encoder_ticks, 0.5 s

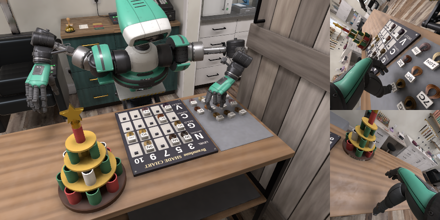R joints 79 131 -32 129 106 -73 35, 367 -436 1024, 1 -1 -100, 92 -38 1, 96, tips 15 -12 123, 21 106 124, 4 106 125, -13 107 122, -28 104 102. L joints 122 71 -88 107 123 -73 -56, 509 214 931, 17 1 -98, -1 100 1, 37, tips 15 -20 124, 24 -73 125, 6 -73 126, -10 -40 66, -22 -39 60. Torso joints 116. Base. Camera 1183 -271 1503, -75 28 -60, 35 94 0
2952,3538,1684,3515,3256,1222,2450,96,15,-12,123,21,106,124,4,106,125,-13,107,122,-28,104,102,3439,2851,1043,3263,3445,1212,1412,37,15,-20,124,24,-73,125,6,-73,126,-10,-40,66,-22,-39,60,116,0,0,2048

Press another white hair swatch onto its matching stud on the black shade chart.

2951,3538,1685,3515,3255,1222,2450,96,15,-12,123,21,106,124,4,106,125,-13,107,122,-28,104,102,3411,2859,1043,3220,3452,1214,1357,37,15,-20,124,24,-73,125,6,-73,126,-10,-40,65,-21,-39,60,116,0,0,2048
